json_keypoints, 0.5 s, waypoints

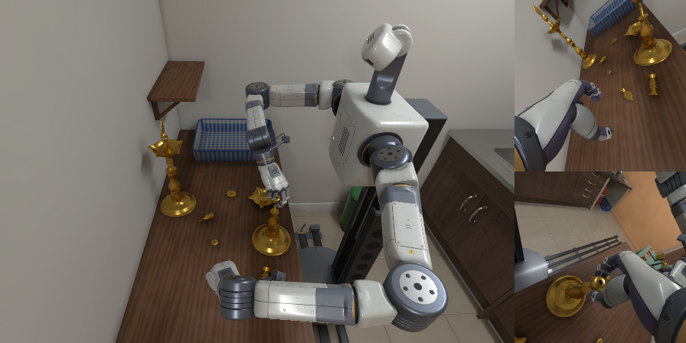R 348 106 1035, 0 0 -100, -51 86 0, 29, tips 16 24 124, 24 68 125, 6 67 125, -10 43 56, -22 42 51. L 503 407 996, 1 -4 -100, -33 94 -4, 62, tips 15 -8 124, 24 -85 125, 6 -85 126, -10 -40 66, -22 -40 59. Base. Camera 476 770 1721, -6 -76 -64, -100 5 4
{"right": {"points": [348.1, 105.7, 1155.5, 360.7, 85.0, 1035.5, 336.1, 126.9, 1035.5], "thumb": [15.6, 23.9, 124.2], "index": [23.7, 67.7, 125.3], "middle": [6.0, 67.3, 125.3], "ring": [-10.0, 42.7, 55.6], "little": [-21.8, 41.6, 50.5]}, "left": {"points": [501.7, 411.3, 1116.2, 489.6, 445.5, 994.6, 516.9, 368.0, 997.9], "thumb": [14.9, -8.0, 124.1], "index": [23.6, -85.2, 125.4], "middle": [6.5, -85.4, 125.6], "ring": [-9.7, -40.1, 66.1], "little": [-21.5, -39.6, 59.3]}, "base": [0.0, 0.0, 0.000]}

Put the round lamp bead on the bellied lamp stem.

{"right": {"points": [350.1, 108.0, 1145.6, 358.9, 93.7, 1025.6, 341.9, 122.7, 1025.6], "thumb": [16.4, 37.2, 121.4], "index": [22.8, 61.0, 123.8], "middle": [5.9, 60.7, 123.4], "ring": [-10.4, 42.1, 56.2], "little": [-21.4, 41.7, 50.4]}, "left": {"points": [501.6, 411.3, 1116.2, 489.6, 445.4, 994.7, 516.8, 368.1, 998.0], "thumb": [14.8, -8.2, 124.1], "index": [23.7, -85.9, 125.4], "middle": [6.5, -85.3, 125.6], "ring": [-9.7, -40.0, 65.8], "little": [-21.2, -39.6, 59.1]}, "base": [0.0, 0.1, 0.000]}
